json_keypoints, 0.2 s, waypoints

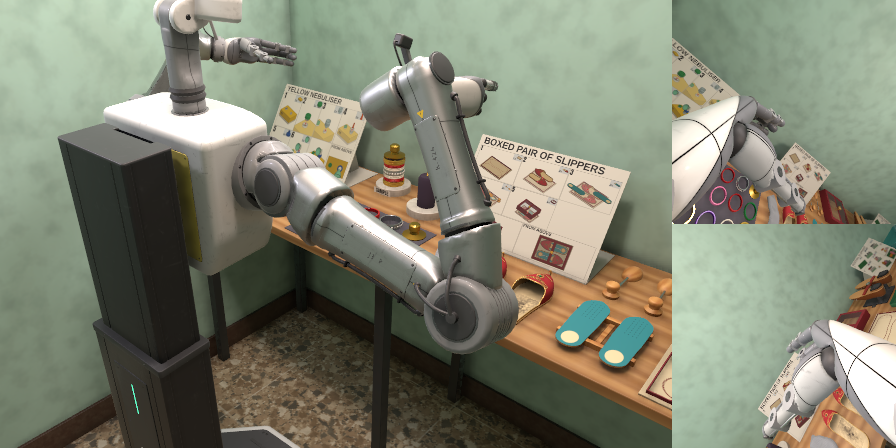R 348 -392 572, 84 51 -16, 51 -86 -7, 74, tips 9 -10 133, 17 112 134, 7 47 80, -10 43 71. L 500 209 517, 25 -95 -16, -95 -27 12, 104, tips 9 10 133, 25 -112 135, 6 -113 135, -11 -113 131. Base. Camera -606 -900 857, 67 57 -47, 64 -77 -1
{"right": {"points": [246.6, -453.4, 591.9, 324.4, -351.9, 576.0, 371.7, -432.4, 569.0], "thumb": [8.7, -10.1, 133.0], "index": [16.8, 112.3, 133.9], "middle": [6.6, 47.2, 80.2], "ring": [-10.4, 43.3, 71.2]}, "left": {"points": [469.7, 323.5, 536.8, 440.8, 192.1, 525.1, 558.8, 225.8, 509.7], "thumb": [8.8, 9.9, 133.1], "index": [24.9, -112.4, 134.9], "middle": [6.5, -112.5, 135.3], "ring": [-11.4, -113.2, 131.3]}, "base": [0.0, 0.0, 0.000]}

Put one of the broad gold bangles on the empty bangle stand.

{"right": {"points": [256.1, -449.3, 591.2, 333.8, -347.9, 574.6, 381.0, -428.4, 567.6], "thumb": [8.8, -9.9, 133.1], "middle": [6.6, 47.2, 80.1], "ring": [-10.3, 43.4, 71.6]}, "left": {"points": [478.9, 327.4, 532.6, 449.8, 196.0, 521.4, 567.8, 229.5, 505.3]}, "base": [44.8, 15.9, -0.027]}
